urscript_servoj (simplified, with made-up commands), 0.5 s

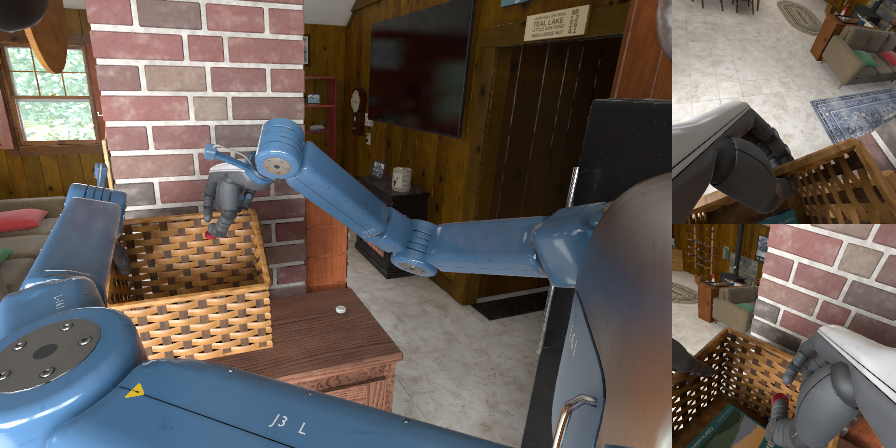R joints 62 37 -39 110 21 -104 78, 845 -277 319, 39 11 -91, 73 -65 23, 15, tips 25 40 155, 25 89 157, 9 64 92, -15 60 81, -31 59 74. L joints 86 4 -80 51 65 -56 105, 1020 -170 224, 15 -74 -66, -80 -48 36, 11, tips 21 -47 176, 29 -77 177, 6 -81 177, -18 -82 172, -40 -78 155. Torso joints 624. Camera 282 407 617, 35 -88 -32, -93 -37 2
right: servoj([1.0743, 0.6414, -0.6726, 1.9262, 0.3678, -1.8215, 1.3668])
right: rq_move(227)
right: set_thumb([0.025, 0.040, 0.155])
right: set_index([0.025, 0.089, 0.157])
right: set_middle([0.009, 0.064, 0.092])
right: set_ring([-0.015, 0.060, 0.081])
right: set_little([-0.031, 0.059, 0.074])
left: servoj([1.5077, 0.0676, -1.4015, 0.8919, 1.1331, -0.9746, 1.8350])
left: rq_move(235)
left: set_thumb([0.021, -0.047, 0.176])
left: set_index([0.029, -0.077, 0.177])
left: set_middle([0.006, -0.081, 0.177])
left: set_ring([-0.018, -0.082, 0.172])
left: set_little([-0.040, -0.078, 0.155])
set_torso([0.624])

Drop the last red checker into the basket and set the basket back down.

right: servoj([1.1252, 0.7001, -0.6100, 2.0226, 0.4274, -1.9813, 1.3760])
right: rq_move(204)
right: set_thumb([0.023, 0.032, 0.155])
right: set_index([0.024, 0.100, 0.156])
right: set_middle([0.008, 0.062, 0.104])
right: set_ring([-0.015, 0.058, 0.090])
right: set_little([-0.031, 0.057, 0.081])
left: servoj([1.4954, 0.0334, -1.4160, 0.9169, 1.0874, -0.9957, 1.9466])
left: rq_move(255)
left: set_thumb([0.027, -0.072, 0.168])
left: set_index([0.028, -0.066, 0.172])
left: set_middle([0.007, -0.065, 0.169])
left: set_ring([-0.017, -0.074, 0.168])
left: set_little([-0.038, -0.074, 0.154])
set_torso([0.625])
